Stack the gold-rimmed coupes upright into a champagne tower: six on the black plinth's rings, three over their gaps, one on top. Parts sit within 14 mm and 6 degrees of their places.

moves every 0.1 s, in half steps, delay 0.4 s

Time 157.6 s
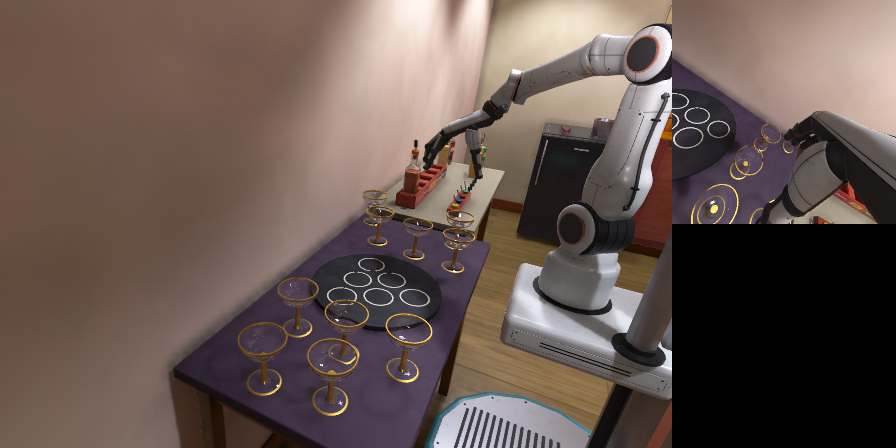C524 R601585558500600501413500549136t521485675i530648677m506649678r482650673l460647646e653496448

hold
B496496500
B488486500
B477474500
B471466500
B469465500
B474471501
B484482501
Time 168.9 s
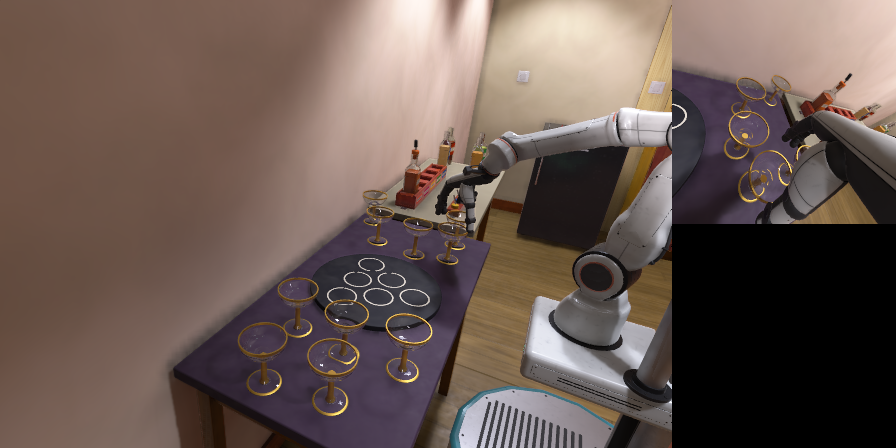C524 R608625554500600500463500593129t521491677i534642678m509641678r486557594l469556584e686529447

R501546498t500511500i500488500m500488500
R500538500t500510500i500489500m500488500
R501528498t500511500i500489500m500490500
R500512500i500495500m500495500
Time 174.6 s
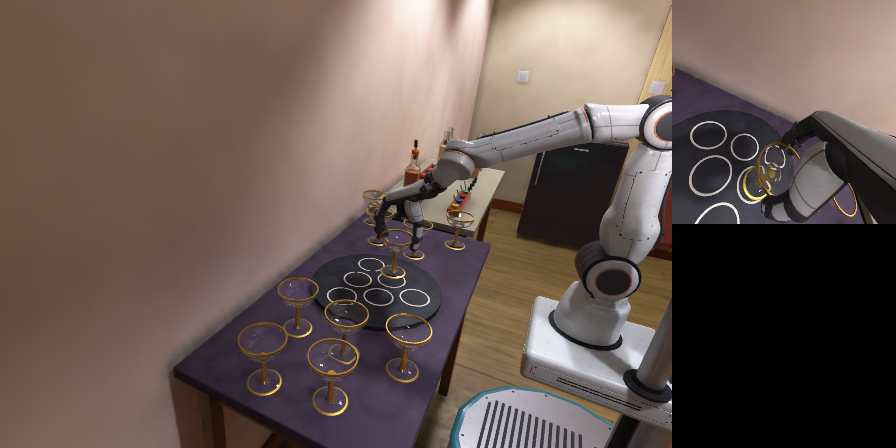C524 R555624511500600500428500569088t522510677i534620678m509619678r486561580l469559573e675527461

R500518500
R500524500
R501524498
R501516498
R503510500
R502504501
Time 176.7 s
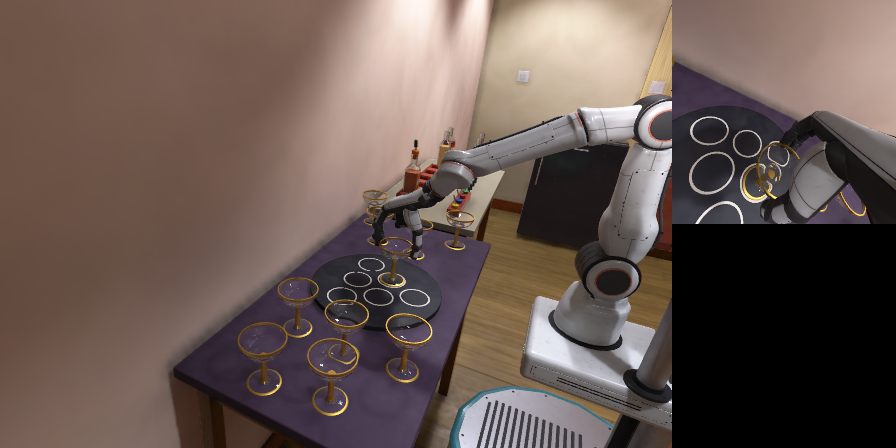C524 R554630511500600500428500569102t521504677i534627678m509627678r486560581l469559574e673527462

R538480572500478500500r500501504l501498504
R538488572500478500500r500500503l501500502
R540494573500476500500r500500503l500501502
R540498576500476500500r500499502
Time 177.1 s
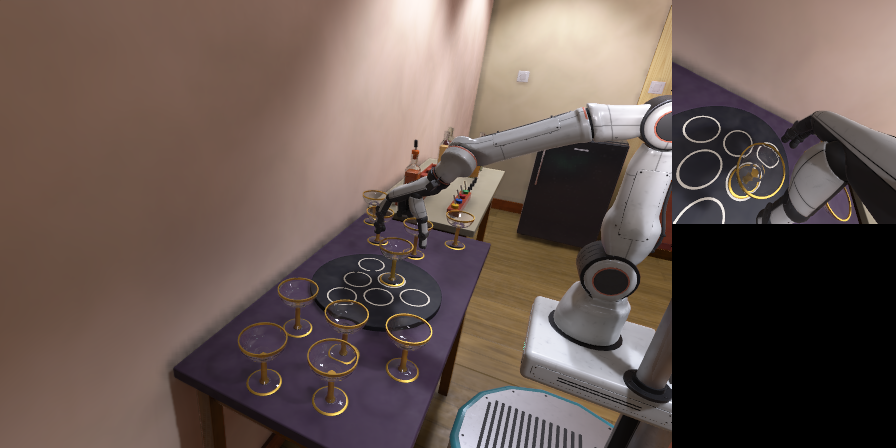C524 R559623519500600500423500564124t521494677i534639678m509639678r486558588l469555581e676527461

R540500576500476500500r500499502
R542502580500476500500
R543504582503476500500
R541508575503478500500
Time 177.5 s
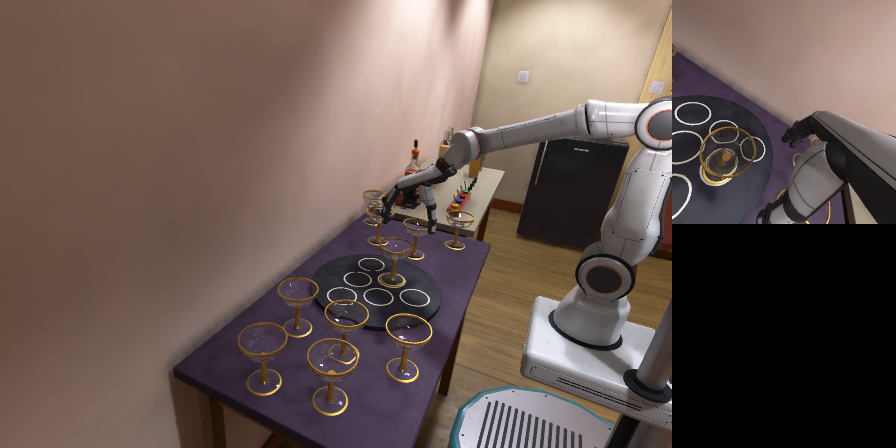C524 R567621534500600499413500550124t521494677i534639678m509639678r486558592l470555584e676527460

R533510560500480500500
R522512539500486500500
R512512523501492498500
R506508508
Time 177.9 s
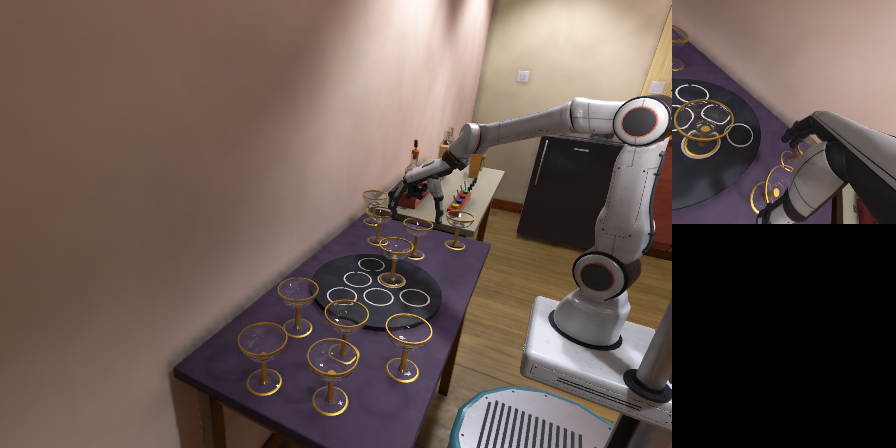C524 R576622552500600500406500533124t521494677i534639678m509639678r486557594l470556585e670527467

R503502503
hold
R501498498
hold
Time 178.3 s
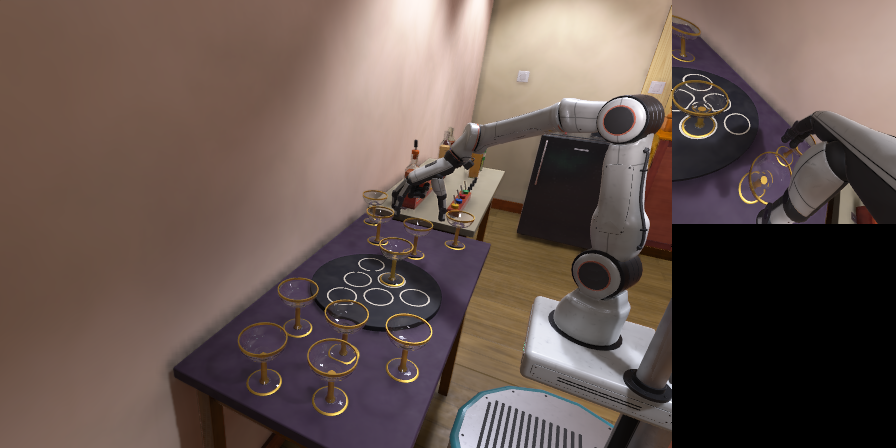C524 R580625560500600499403500524124t521494677i534639678m509639678r486557594l470556585e666528474

hold
hold
R500498497
hold
hold
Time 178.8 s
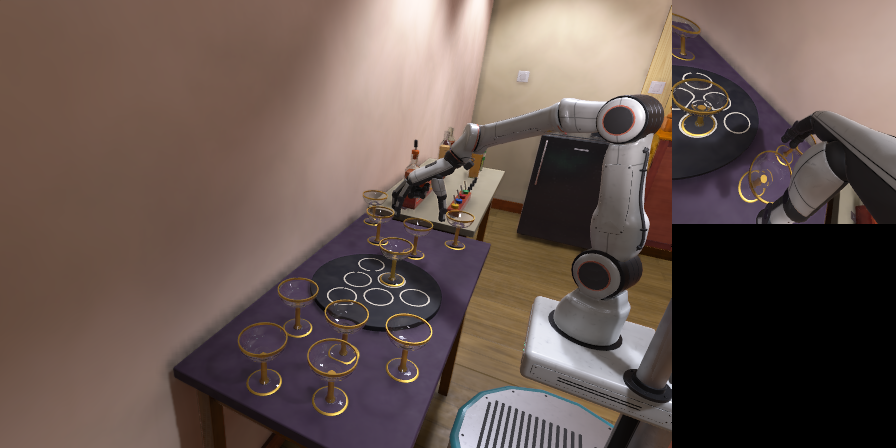C524 R580625560500600500403500524124t521494677i534639678m509639678r486557594l470556585e666528474

hold
R501518498t500506500i500496500m500495500
R501536498t500511500i500490500m500489500
R501544498t500512500i500489500m500488500
R501538498t500511500i500490500m500488500
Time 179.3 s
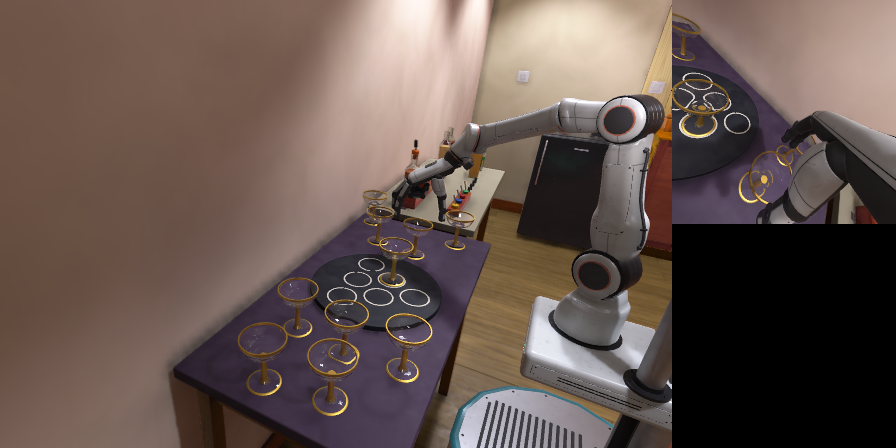C524 R580625560500600500403500524124t521494677i534639678m509639678r486557594l470556585e666528474

R501528498t500501500i500501500m500500499
R500512500t500510500i500496500m500495499r500500498l501500499
Rt501524499i499490500m500490499r500500496l501500496
R501500498t502540496i499480500m500480498r500500496
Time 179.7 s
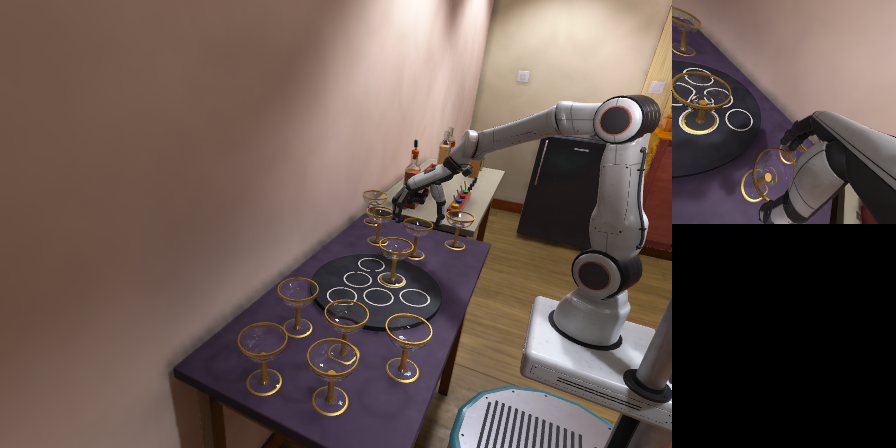C524 R580631560501600500403501524105t521504677i534630678m509629678r486557594l470556585e665529476

Rt502539494i499482499m500480497r500500496l501501496
Ri499480499m500478497r500500496l501501496
Rt501533496i499483499m500480498r500500496
Rt501527497i499486499m500484498r500501496l500501497
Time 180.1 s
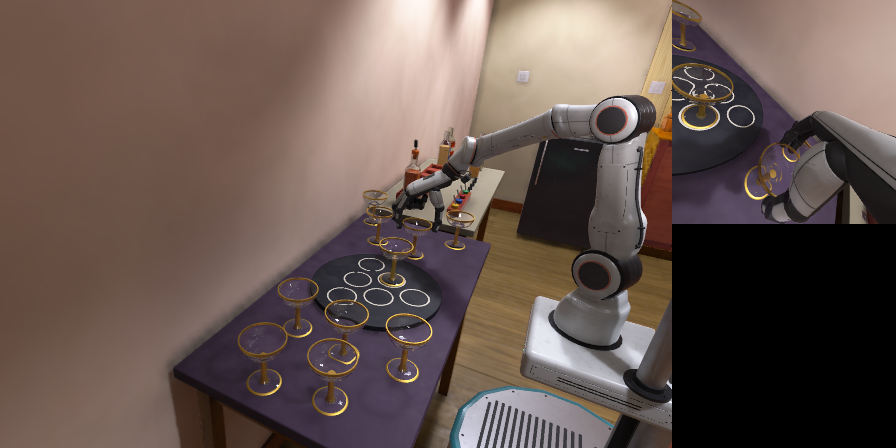C524 R580635559500600500403501524091t522512677i534624678m509624677r486557592l470556583e664529477

Rt500521499i499490500m500488499r499501496l500501497
Rt500516499i499493500m500491499r499501496l500501497
Rt500511499i499496500m500493499r499501496l500501497
Rt500510500l500501497
